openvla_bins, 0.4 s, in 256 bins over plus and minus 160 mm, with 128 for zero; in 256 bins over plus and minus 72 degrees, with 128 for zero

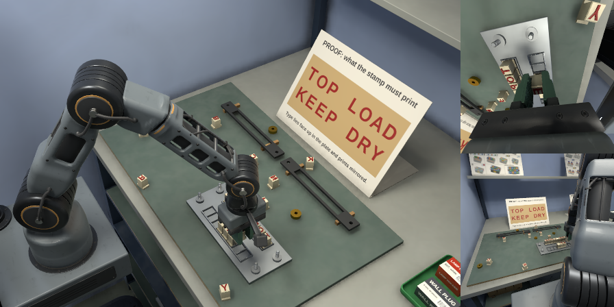R 27 185 1226, 1 73 69, -84 38 -39, 19. Base. Camera 1070, 0 -73 -69

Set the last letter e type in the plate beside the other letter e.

127 132 130 128 128 128 0 128 128 128
